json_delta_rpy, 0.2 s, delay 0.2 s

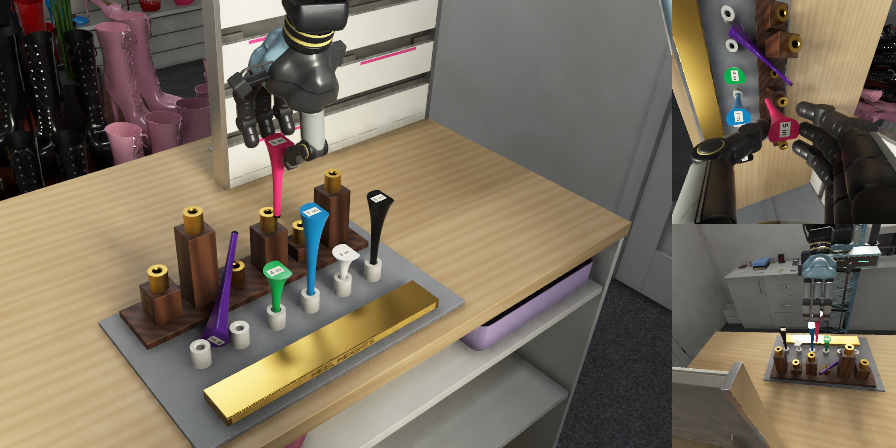R 809 -37 278, 36 2 -93, 92 13 36, 35, tips 0 -29 176, 30 24 177, 0 30 178, -30 24 177. Camera 34 353 736, 70 -44 -57, -51 -86 3

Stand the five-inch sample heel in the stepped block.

{"arm": {"position": {"x": 17.7, "y": 0.0, "z": -6.7}, "grip": 0.14}}
